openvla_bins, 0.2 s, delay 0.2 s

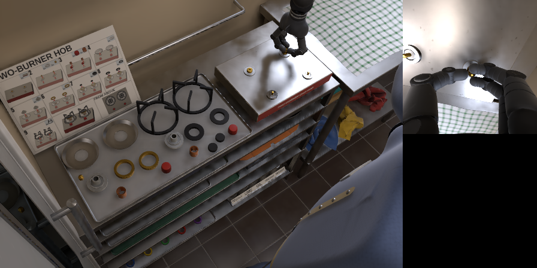R 332 -325 1570, -4 53 85, -72 -61 34, 1, tips 0 -15 158, 15 7 155, -15 11 158. Base. Camera 1229, 4 -53 -85

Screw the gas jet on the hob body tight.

128 127 128 130 96 76 26 128 129 128 128 126 128 128 126 128 128 128 128
